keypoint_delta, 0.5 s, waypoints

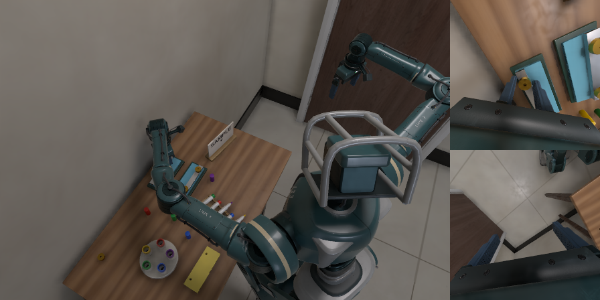R 450 914 894, 0 100 0, -81 0 -58, 110. L -253 1111 701, 1 100 1, 41 0 -91, 34. Base. Camera 1158, -1 83 55, 100 2 0

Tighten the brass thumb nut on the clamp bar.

R500500500 L500500500484500511518500489
